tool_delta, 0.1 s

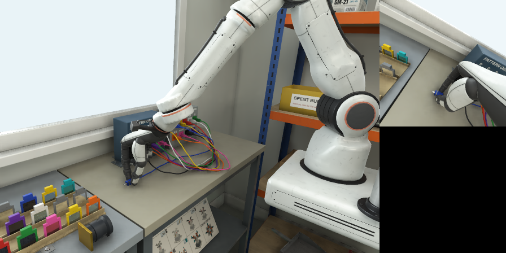R -163 407 718, -9 99 -11, -70 1 72, 0, tips 22 51 176, 23 80 177, 9 62 96, -14 58 84, -30 57 76. Base. Camera 427, 2 30 95, 100 -6 0

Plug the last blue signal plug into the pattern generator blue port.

R500501499499500500500t502526490i504478491m500500496r500501496l500501497 B500500500
